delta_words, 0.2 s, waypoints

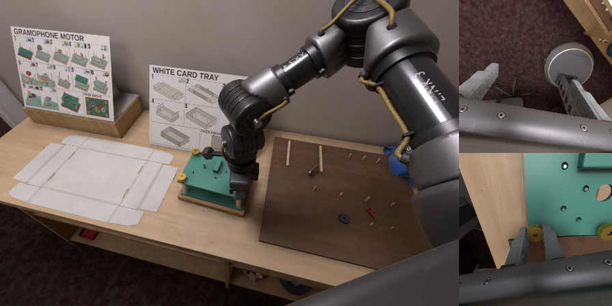R 27 533 332, 0 100 0, 8 0 100, 23. L -510 337 23, 0 100 0, 96 0 29, 110. Base. Head -17 48. Camera 648, 0 75 67, 100 0 0

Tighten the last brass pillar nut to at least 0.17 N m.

R right 1 near 1 cw 30 close 5 L right 0 B500500500 E500500
